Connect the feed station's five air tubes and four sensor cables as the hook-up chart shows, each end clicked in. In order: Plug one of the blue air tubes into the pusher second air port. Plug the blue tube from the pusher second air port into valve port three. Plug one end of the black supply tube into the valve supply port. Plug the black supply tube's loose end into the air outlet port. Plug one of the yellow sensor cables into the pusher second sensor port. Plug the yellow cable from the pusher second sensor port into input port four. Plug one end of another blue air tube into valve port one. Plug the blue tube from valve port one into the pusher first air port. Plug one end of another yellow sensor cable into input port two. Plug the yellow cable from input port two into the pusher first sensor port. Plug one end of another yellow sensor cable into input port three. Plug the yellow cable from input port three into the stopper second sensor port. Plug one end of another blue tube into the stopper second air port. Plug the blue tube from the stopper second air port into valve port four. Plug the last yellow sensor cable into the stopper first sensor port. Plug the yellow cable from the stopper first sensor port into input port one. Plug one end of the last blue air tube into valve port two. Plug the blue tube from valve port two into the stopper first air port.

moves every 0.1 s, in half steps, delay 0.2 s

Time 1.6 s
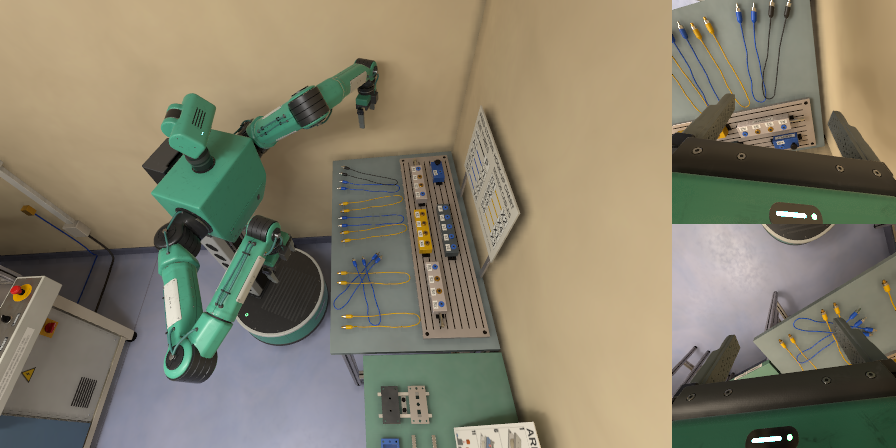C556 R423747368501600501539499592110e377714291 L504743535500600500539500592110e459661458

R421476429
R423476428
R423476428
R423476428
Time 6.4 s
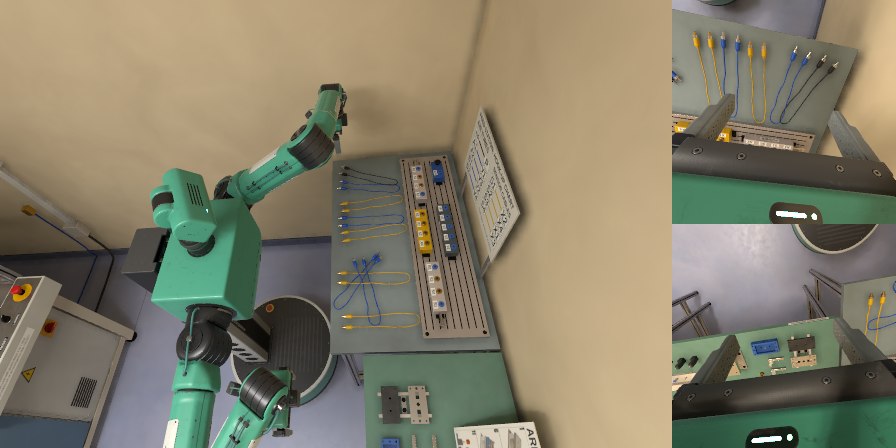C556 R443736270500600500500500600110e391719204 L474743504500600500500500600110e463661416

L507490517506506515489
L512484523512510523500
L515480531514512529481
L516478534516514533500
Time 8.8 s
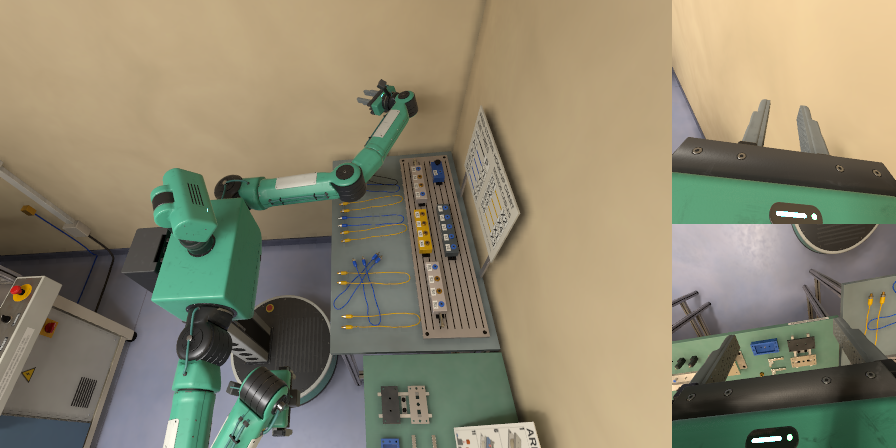C556 R443736270500600500500500600110e391719204 L500714534431522569567484573032e484709421

L537472495519516531500e503538492
L539470495521516530500
L539470495520516528500
L539470495519514529500
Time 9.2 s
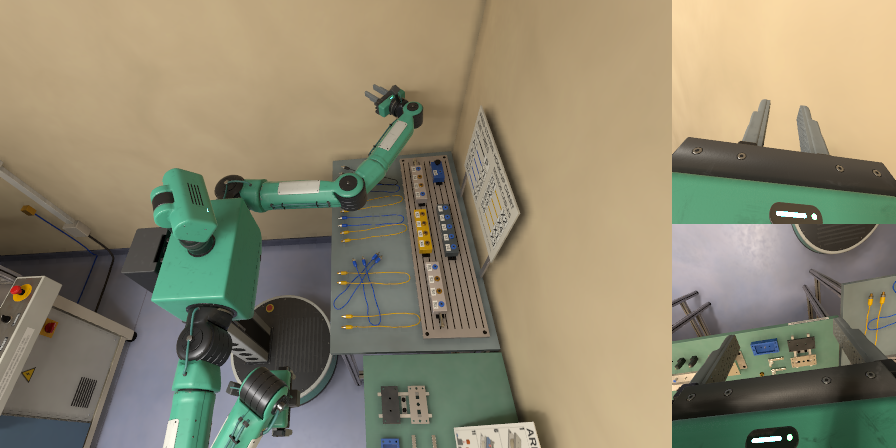C556 R443736270500600500500500600110e391719204 L508708534437497578578491562032e484717419

L539470495519514529500
L539470495519516531500
L541472494519516531500
L540472492520516528500
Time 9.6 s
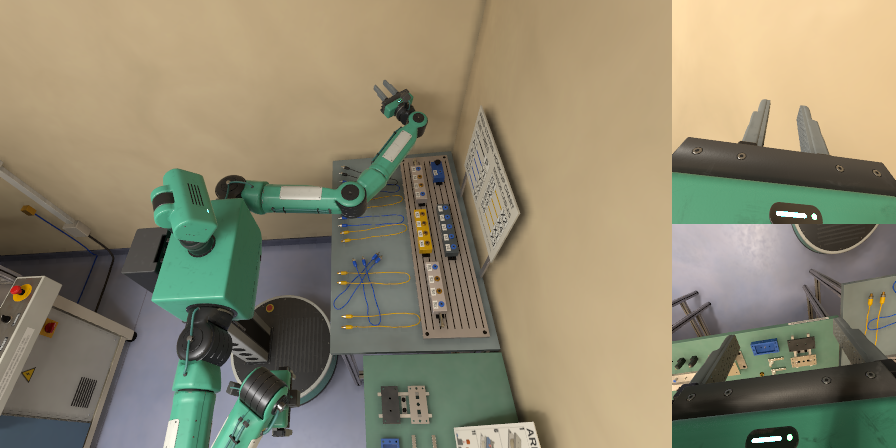C556 R443736270500600500500500600110e391719204 L519701532451471582586501551032e484728417

L540472492520516528500
L542472491519516531500e496536500
L542472491519516531500e497532503
L542472491519516529500
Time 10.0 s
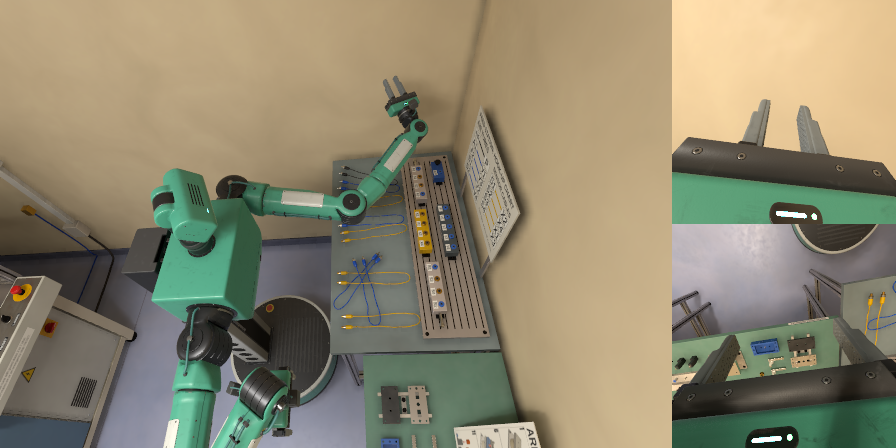C556 R443736270500600500500500600110e391719204 L527696530467452581589512543032e483734416

L542474491519516529500
L544474491519516529500
L544476491520516528500
L541476490521516530500
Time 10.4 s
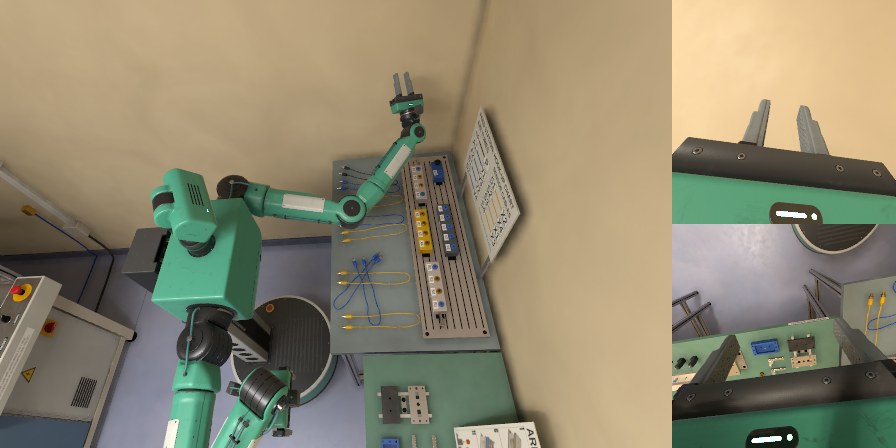C556 R443736270500600500500500600110e391719204 L536690528489436576590526535032e482741416

L539478490519514529500
L533482491514512524500
L523486493511510517500
hold
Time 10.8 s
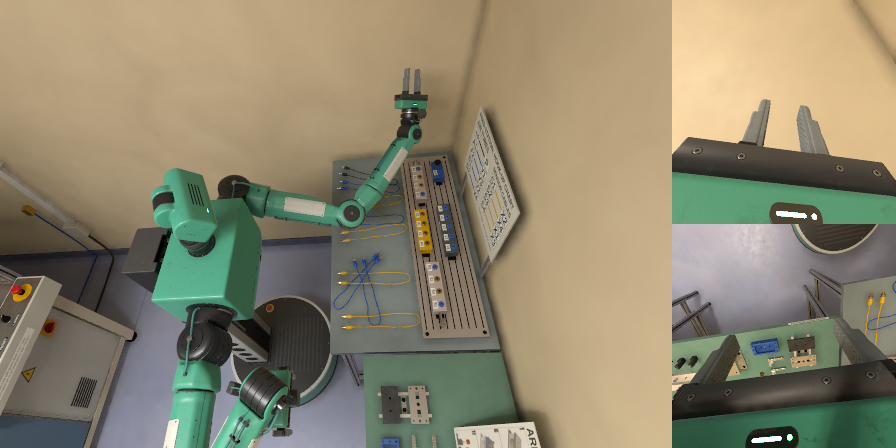C556 R443736270500600500500500600110e391719204 L546685525511426566586540530032e481750421

L503498501503502503500
hold
hold
hold
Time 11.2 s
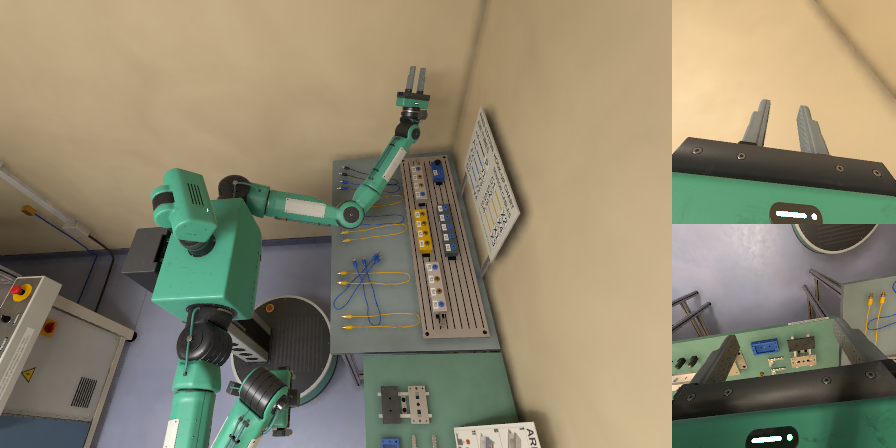C556 R443736270500600500500500600110e391719204 L549684524520424562584546529032e480754424

hold
L493498503
L491498504
hold
L497498503
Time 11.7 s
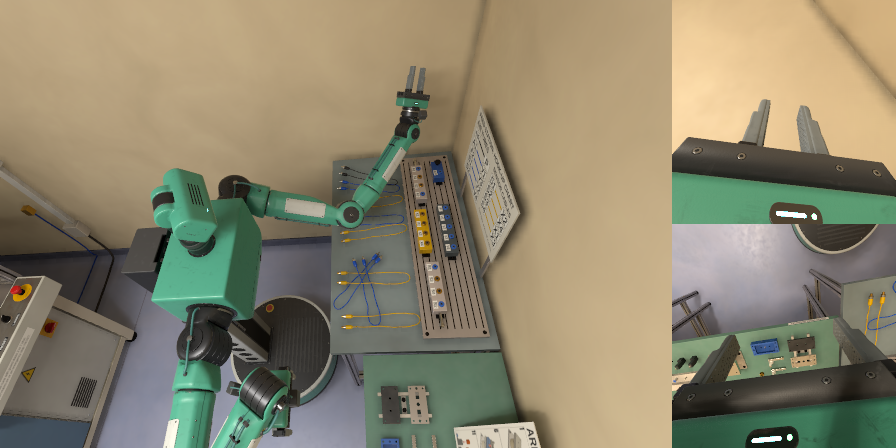C556 R443736270500600500500500600110e391719204 L549684524520424561584546529032e479754424

hold
hold
L506496498502502506500
L517492493508506514500
L524492486514512523500e486538529
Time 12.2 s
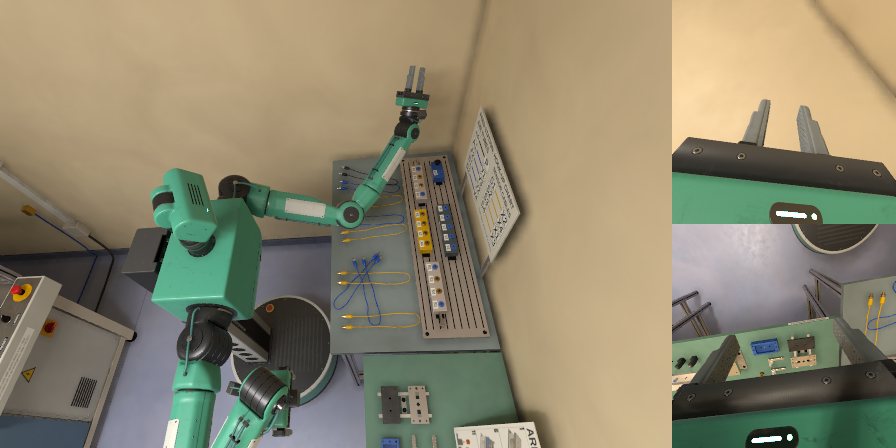C556 R443736270500600500500500600110e391719204 L549683524521424561584546529032e479755424

L528496480518516527500
L526504470519516529500
L523516460519518529500
L516528450519518529500
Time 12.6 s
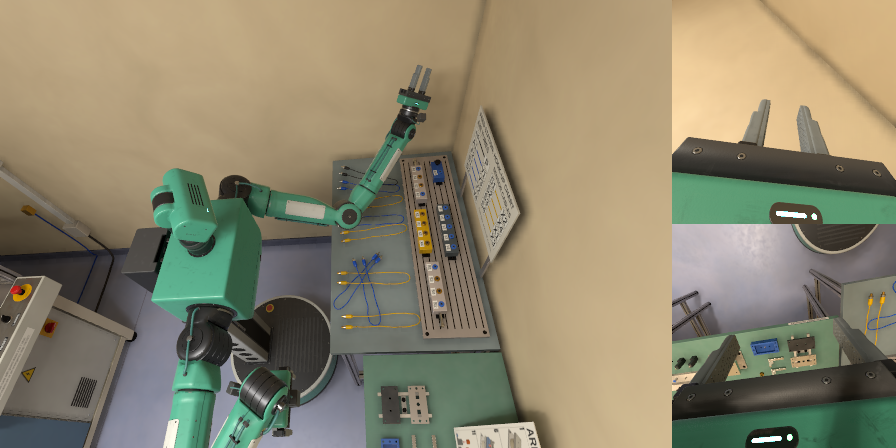C556 R443736270500600500500500600110e391719204 L555682520539423550578557527032e477762430

L509536442519518531500
L504544436517518532500
L500550433517518530500
L500554431517520530500
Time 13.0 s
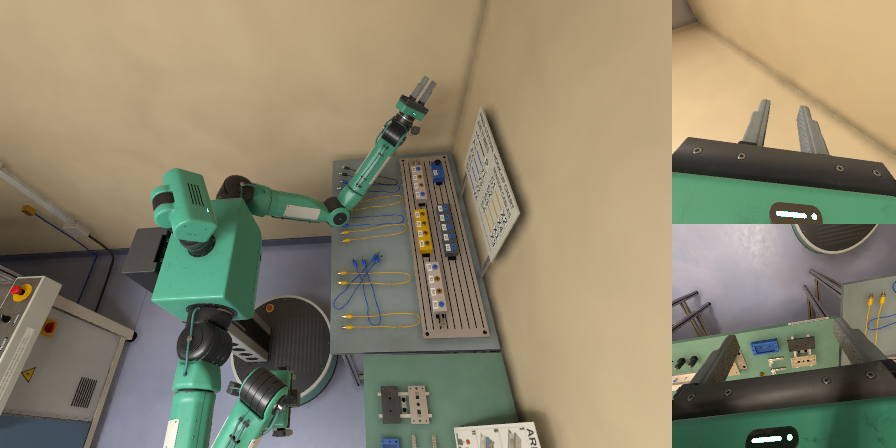C556 R443736270500600500500500600110e391719204 L558688509561428534567569526032e464781446

L499556429519520531500
L497558430519520531500
L496558428517520532500
L496558428517518532500e432446617
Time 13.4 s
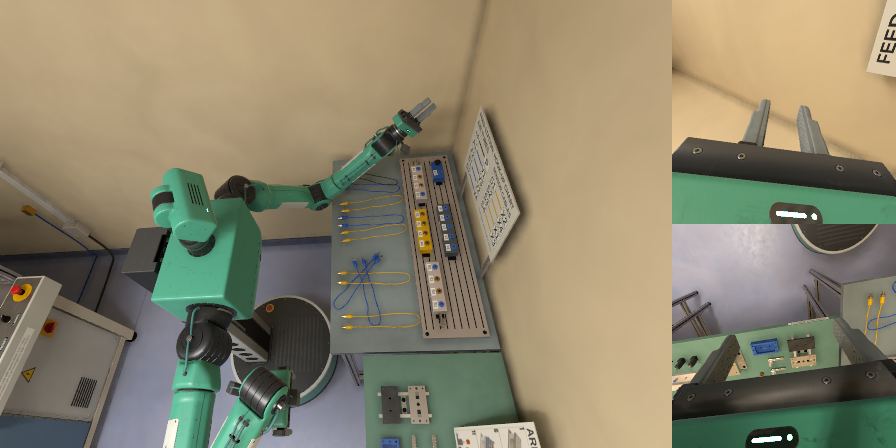C556 R443736270500600500500500600110e391719204 L558702492581443515552581527032e440788480

L494558429517518530500e442432606
L493558431517520530500e454422593
L493556431517520532500
L493556430519520531500
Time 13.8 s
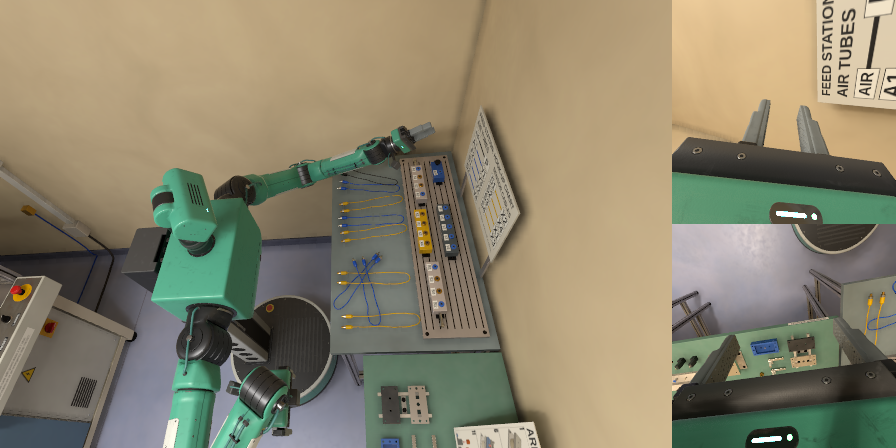C556 R443736270500600500500500600110e391719204 L558713479591459500539587531032e429780498

L491556430519520531500
L490556433517518532500
L490554433517518532500
L489554431517520530500
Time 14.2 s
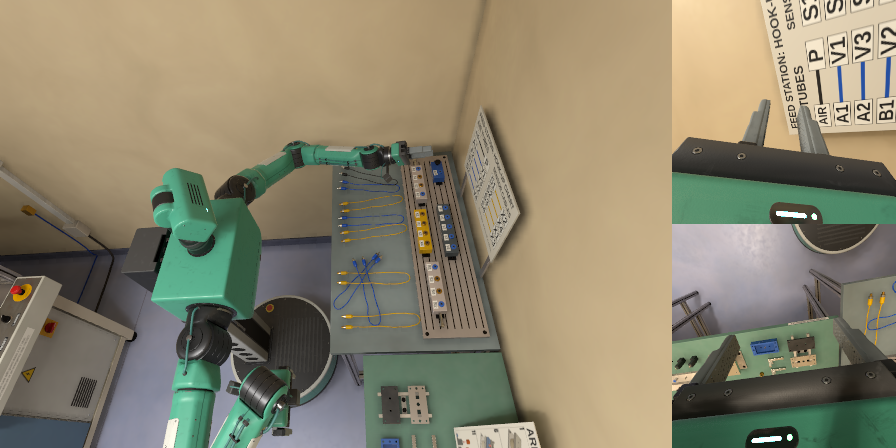C556 R443736270500600500500500600110e391719204 L557725464597481483524589538032e424763512

L489556431517520530500
L487556432517520532500
L487556432517518532500
L486556434519518531500e536440494
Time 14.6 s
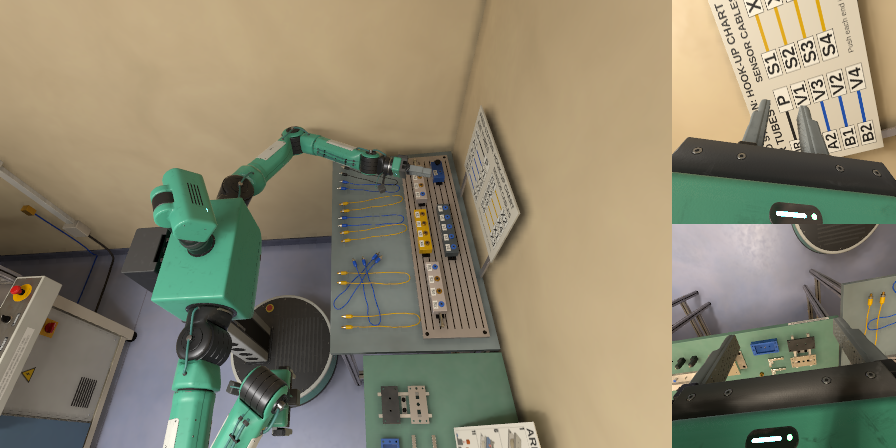C556 R443736270500600500500500600110e391719204 L555738449595506469510588547032e425747517

L485558433519520531500e542444487
L486556434517518530500e543448484
L484558435515518531500e545460479
L482556440517518532500
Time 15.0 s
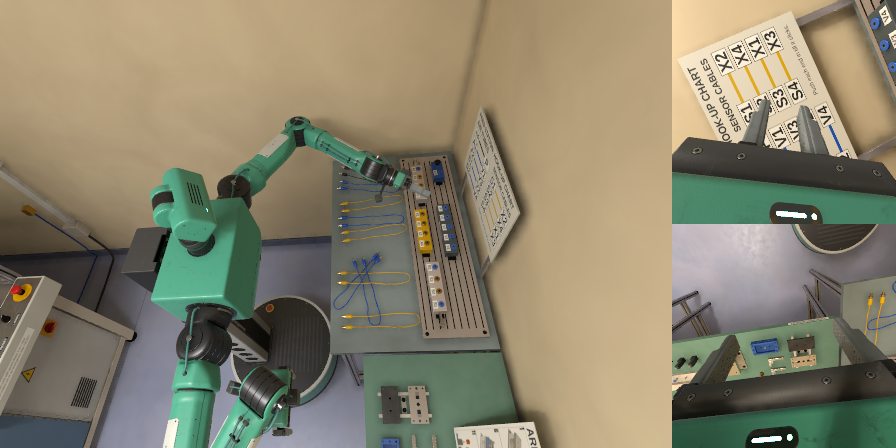C556 R443736270500600500500500600110e391719204 L552752433585534459496581559032e434732515

L479554444517518532500
L474552452516518533500
L468548465516518533500
L461544484516518533500
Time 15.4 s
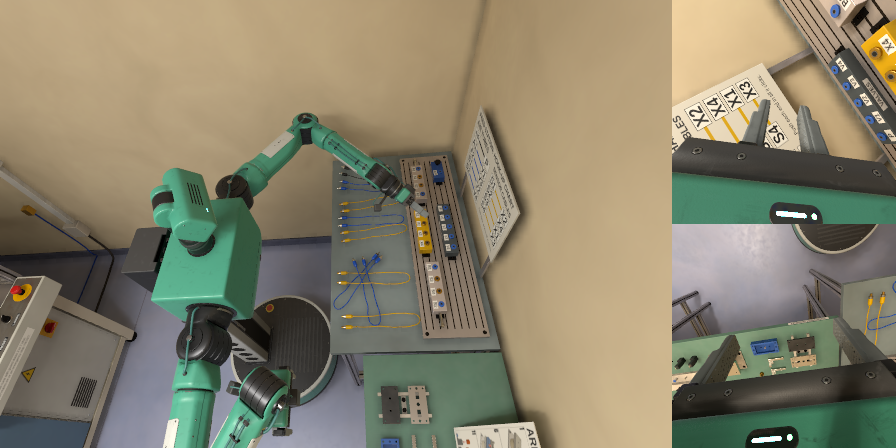C556 R443736270500600500500500600110e391719204 L548764421568557454487571569032e443727510

L452540498514516533500
L443536515513516531500
L438532528513516531500
L434530538512516534500
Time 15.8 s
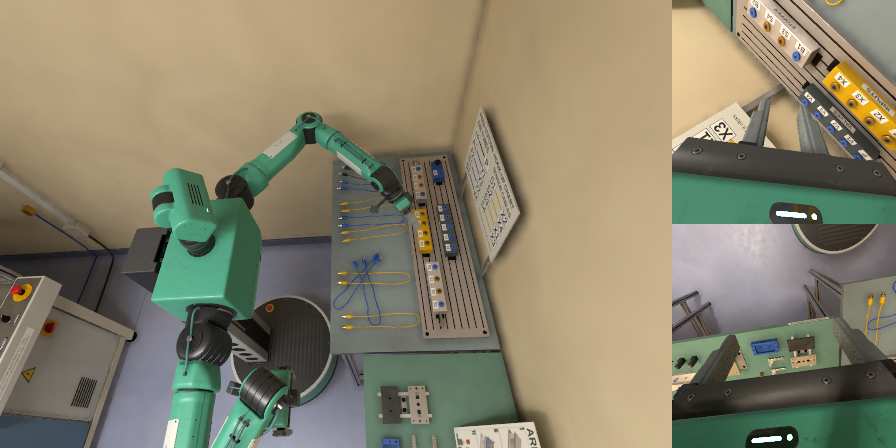C556 R443736270500600500500500600110e391719204 L540772419549573454481561577032e446725508

L431528543513516536500
L428528547514516533500e487492510
L427528549514516533500e487492510
L426526552512516534500e489494509
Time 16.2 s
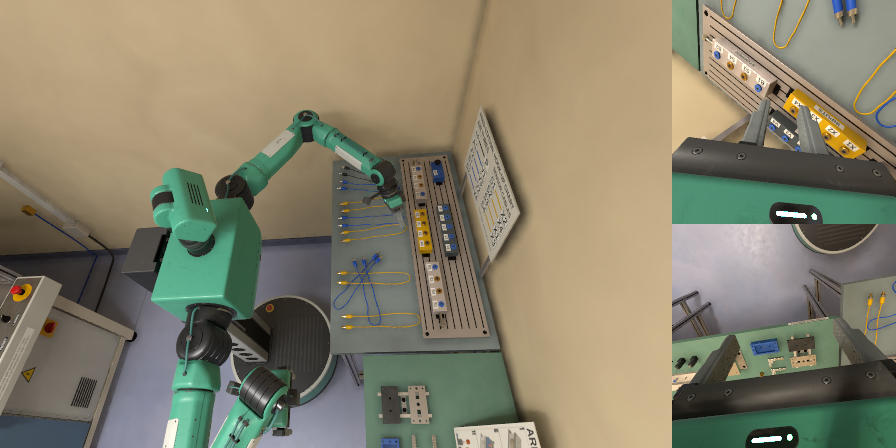C556 R443736270500600500500500600110e391719204 L527779427524587456478549584032e443724511

L428524551513516536500
L428524551515516535500
L428524551514516533500
L426524552514514533500
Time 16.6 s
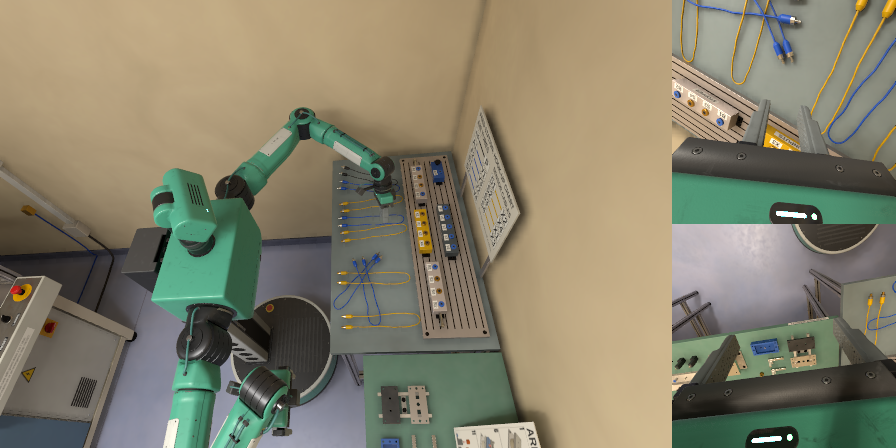C556 R443736270500600500500500600110e391720204 L511784437497593463478535591032e439723513

L427524554513514536500
L427522554513516536500
L429522553514516533500
L428524551514516533500e500504500
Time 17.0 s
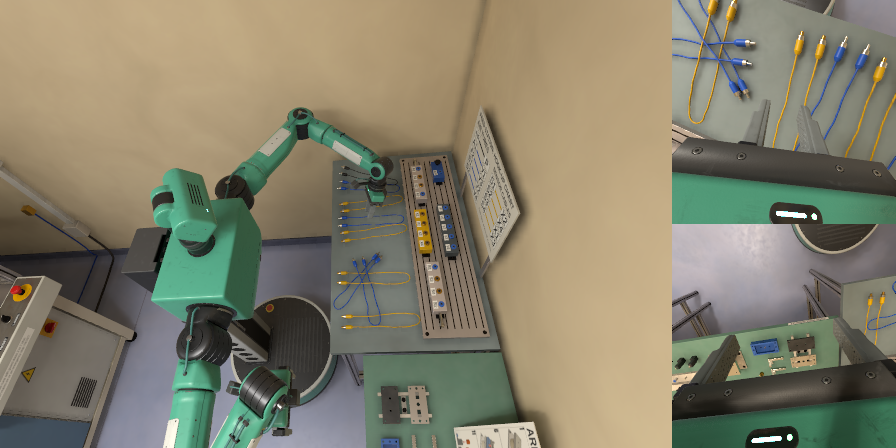C556 R443736270500600500500500600110e391720204 L496789448470592473482522596032e437724514

L426524552514516533500e500502500
L427528554514516533500
L431534552514516533500
L443544545512514530500
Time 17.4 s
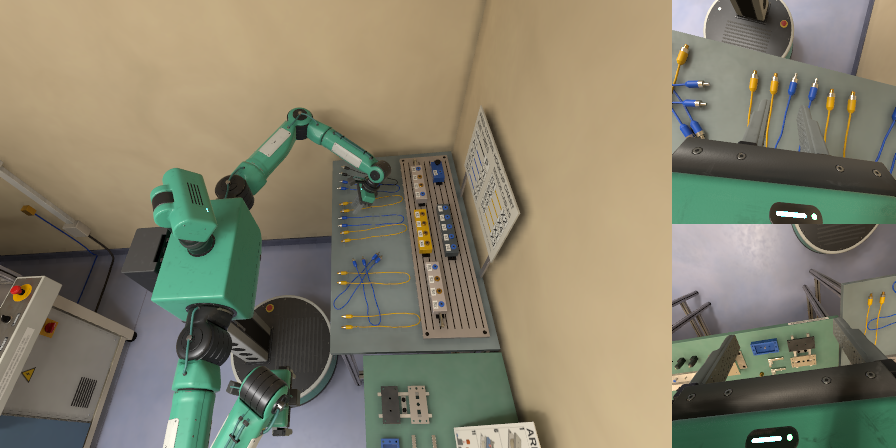C556 R443736270500600500500500600110e391719204 L481795459446583486490510599032e435724515

L455554534509510522500
L470558521505506513500
L483554511502504506500
L493544505503502501500
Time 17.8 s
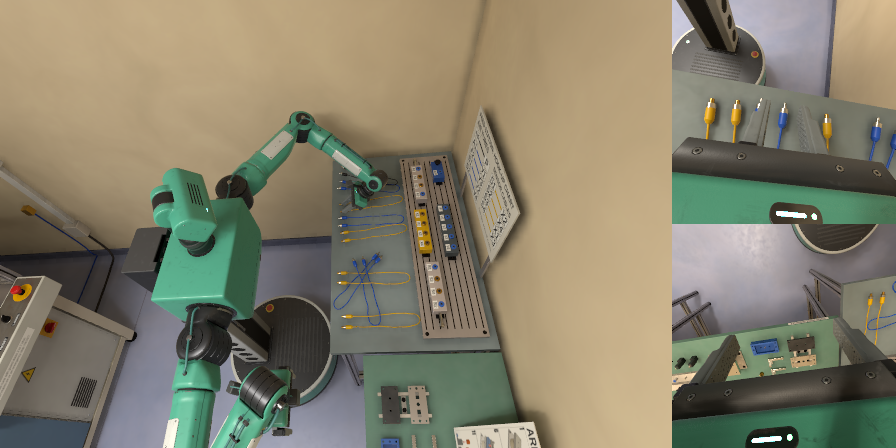C556 R443736270500600500500500600110e391719204 L470805468431572498498501600032e436728515

L496532502
L498516501500500500500
hold
hold
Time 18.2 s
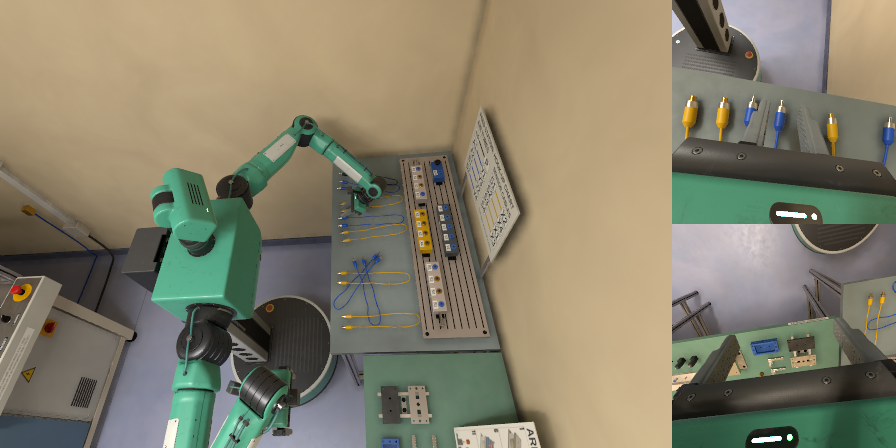C556 R443736270500600500500500600110e391719204 L469814469429571499499500600032e437733514

L497498499
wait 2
L499498498
L501498497
Le510496494
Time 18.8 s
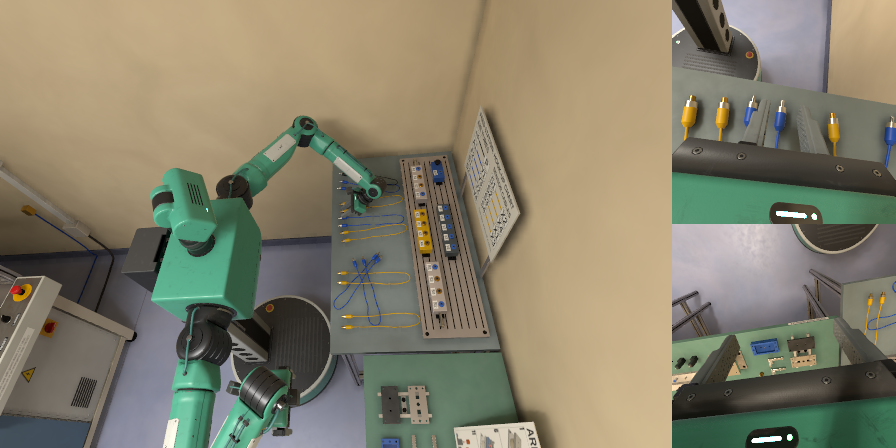C556 R443736270500600500500500600110e391719204 L469814469429571499499500600032e437733513

hold
hold
hold
L496510502
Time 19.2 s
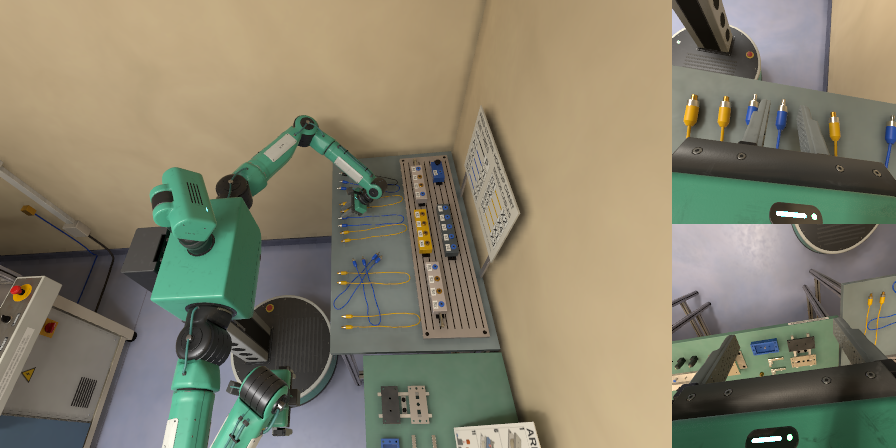C556 R443736270500600500500500600110e390719204 L469814468429571499499500600032e438732513

L496520502500500500497
L496526502
L496526502500498500500
L496524502
